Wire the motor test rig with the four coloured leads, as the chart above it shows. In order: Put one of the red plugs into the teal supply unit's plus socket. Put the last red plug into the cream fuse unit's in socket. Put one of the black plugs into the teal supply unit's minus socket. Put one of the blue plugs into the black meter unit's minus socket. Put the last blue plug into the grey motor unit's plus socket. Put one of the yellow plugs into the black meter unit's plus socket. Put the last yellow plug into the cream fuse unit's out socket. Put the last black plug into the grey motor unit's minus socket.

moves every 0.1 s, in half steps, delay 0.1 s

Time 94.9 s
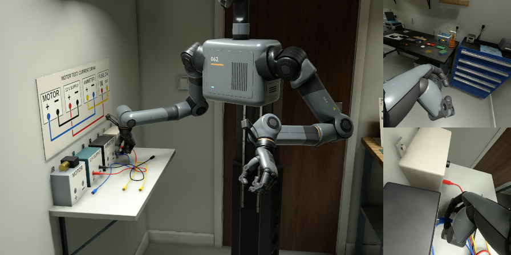C515 R410662707463588471542544579001t517533607i525555609m506545564r486543556e504603722 L542625521440577478451486586012t517473607i526434609m506457575r487460567e632600602

R490500501
R487500500
R489500500
R492498501
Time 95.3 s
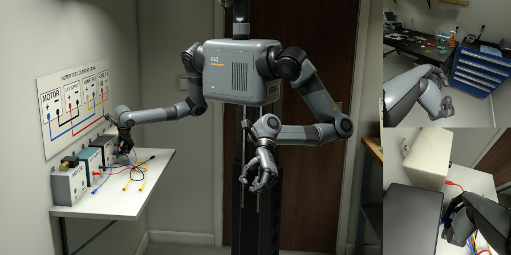C515 R409662707463588471542544579000t516533607i525555609m506545564r486543556e503603721 L542625521440577478451486586012t517473607i526434609m506457575r487460567e632600602

hold
R494500500
hold
hold
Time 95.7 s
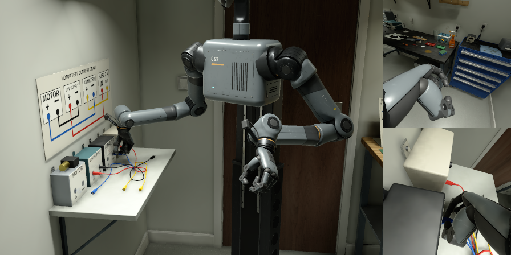C515 R408662708463588471542544579000t516533607i525555609m506545564r486543556e502603721 L542625521440576478451486586012t517473607i526434609m506457575r487460567e632600602

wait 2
R496500499t504511495i499489493
R499500498t501504499i499496498
Rt500499500i500501500
R504502499
R511502496500502500500t500498500i500502500
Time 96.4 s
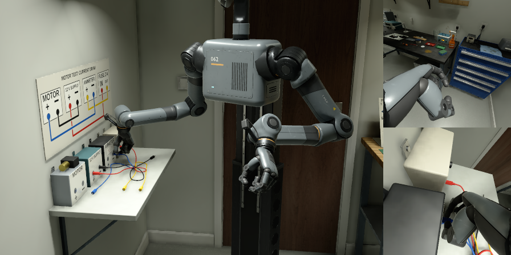C515 R408662707463588471542544579001t516533607i525555609m506545564r486543556e503603721 L542625521440577478451486586012t517473607i526434609m506457575r487460567e632600602

R517502494499506498500t500497500i500503500
R521502494499508496500t500494500i501508500m500499502r500499502
R520502495499508496500t501494500i501509499m500499505r500499505
R511500496499506498500t501498500i501506499m500500506r500497506
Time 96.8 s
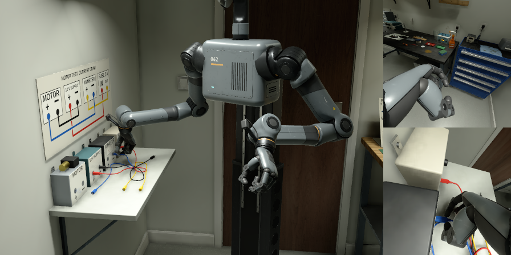C515 R411662706463588471545544577006t516530607i525560609m506545564r486542557e505604720 L541625521440577478451486586012t517473607i526434609m506457575r487460567e632600602

Rt501501500i500502500m500500506r500498506
Rm500500506r500499505
Ri500499500m500499505r500500504
Rt500502500i500497500
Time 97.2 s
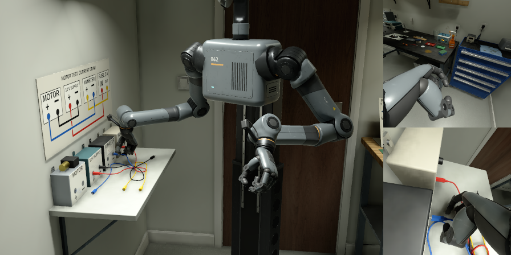C515 R413662706463589472548544576010t517528607i526565609m506544572r487540564e506604720 L541625521440577478451486586012t517473607i526434609m506457575r487460567e632600602

Rt500504500i499495500
hold
Rt500503500i499495500
Ri499495500
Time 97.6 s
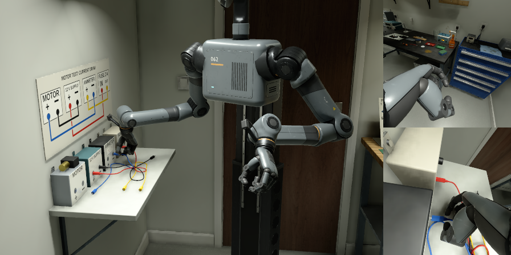C515 R413662706463589472548544576005t517531607i525561609m506544575r487540566e506604720 L541625521440577478451486586012t517473607i526434609m506457575r487460567e632600602

Ri499495500
Rt500502500i499495500
Rt500503500i499495500
Rt500504500i500497500
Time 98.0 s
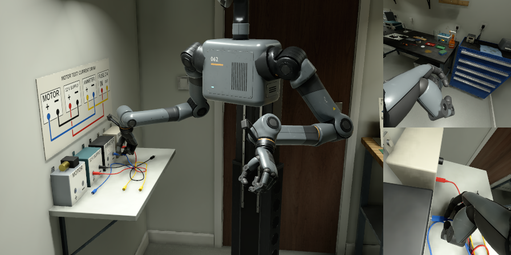C515 R413662706463589472548544576000t517533607i525555609m506544575r487540566e506604720 L541625521440577478451486586012t517473607i526434609m506457575r487460567e632600602

Rt500504500i500500499
Rt500500499i500498499
R496500499t501507496i499491495m500500499r500501499
R491500499t503514492i499484490m500500497r500500497
